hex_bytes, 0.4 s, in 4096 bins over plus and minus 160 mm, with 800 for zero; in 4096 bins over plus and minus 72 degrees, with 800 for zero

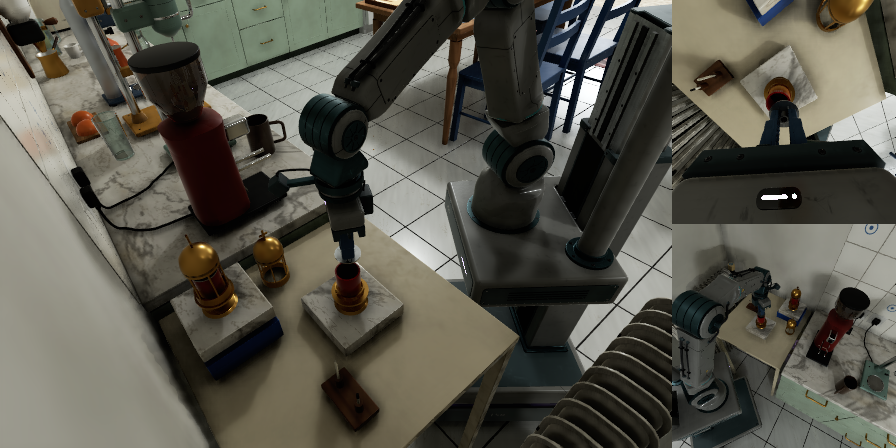R -26 474 448, 0 100 0, -17 0 99, 12. Base. Camera 1441, -6 68 73, 100 9 0

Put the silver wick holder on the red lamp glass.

8257A78A2800800800EA5800800800
